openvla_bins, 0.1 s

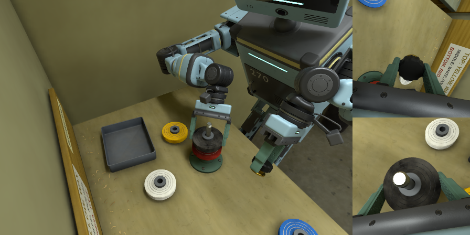R 104 70 751, -16 98 12, -95 -19 26, 97. L 199 110 530, -39 86 34, -71 -5 -70, 44. Camera 675, -3 -73 -68

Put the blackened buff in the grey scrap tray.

128 124 125 128 128 128 197 128 128 128 128 128 128 78
